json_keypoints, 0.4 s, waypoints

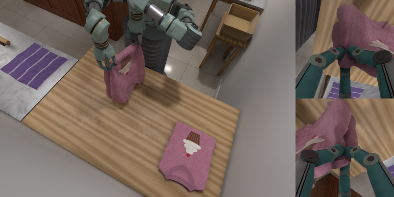R 592 29 362, 0 1 -100, 33 -94 -1, 4, tips 0 -10 146, 3 3 148, -14 8 145. L 361 69 362, 0 2 -100, 65 76 2, 6, tips 0 12 146, 3 -3 148, -14 -7 145. Base. Camera 963 391 1003, -43 -15 -89, -45 89 7
{"right": {"points": [591.9, 27.3, 482.0, 587.8, 40.5, 362.1, 595.8, 17.6, 361.8], "thumb": [0.0, -10.4, 146.5], "index": [2.9, 3.4, 147.6], "middle": [-13.5, 7.5, 145.3]}, "left": {"points": [360.6, 66.6, 482.0, 369.3, 78.8, 362.2, 352.7, 59.4, 361.8], "thumb": [0.0, 12.3, 145.6], "index": [3.3, -3.4, 147.6], "middle": [-13.6, -6.9, 145.4]}, "base": [0.0, 0.0, 0.000]}

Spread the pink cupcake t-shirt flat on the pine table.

{"right": {"points": [588.0, 15.5, 500.9, 586.0, 41.8, 381.9, 592.4, -0.6, 380.1], "thumb": [0.0, 13.3, 131.3], "index": [-26.8, -15.0, 120.2], "middle": [12.7, -7.5, 125.7]}, "left": {"points": [368.6, 96.3, 500.5, 386.6, 115.6, 381.7, 355.2, 90.4, 379.7], "thumb": [0.0, -9.3, 132.9], "index": [-26.9, 15.0, 120.0], "middle": [12.2, 7.2, 126.6]}, "base": [0.7, -0.1, 0.000]}
